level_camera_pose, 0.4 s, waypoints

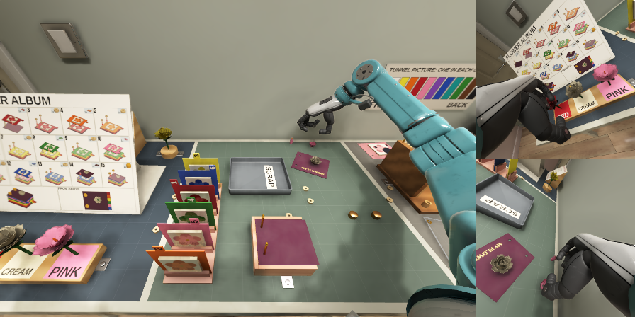R 273 330 536, 4 100 -3, -91 5 42, 21, tips 16 22 106, 17 72 107, 6 44 74. L -456 255 73, 0 100 0, 26 1 -97, 24, tips 16 -19 106, 17 -74 108, 6 -43 74. Base. Head -28 40. Camera 403, 0 64 77, 100 0 0
R568583384504600497409505542021t500500500i500500500m500500500 L386564268500600500526501403024t500500500i500500500m500500500 B500500500 E500500

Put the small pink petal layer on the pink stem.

R574592389505600498407505536021 L386564268500600500526500403024
